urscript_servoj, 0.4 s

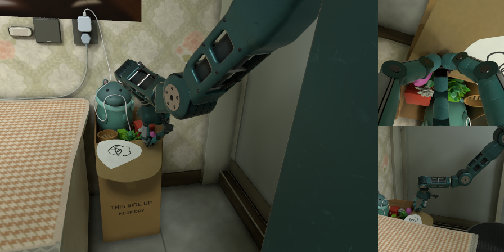R joints -21 35 56 -39 -100 -56, 583 107 481, 27 0 -96, 20 98 5, 13, tips 0 -9 153, 8 5 153, -23 13 158. Torso joints 359. Camera -235 251 925, 86 -28 -43, -28 -96 7
servoj([-0.3700, 0.6140, 0.9830, -0.6779, -1.7472, -0.9730])
rq_move(232)
set_thumb([0.000, -0.009, 0.153])
set_index([0.008, 0.005, 0.153])
set_middle([-0.023, 0.013, 0.158])
set_torso([0.359])

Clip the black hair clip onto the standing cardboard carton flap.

servoj([-0.3328, 0.5917, 1.1391, -0.7005, -1.7033, -1.2849])
rq_move(255)
set_thumb([0.000, -0.007, 0.152])
set_index([0.005, 0.003, 0.151])
set_middle([-0.013, 0.008, 0.156])
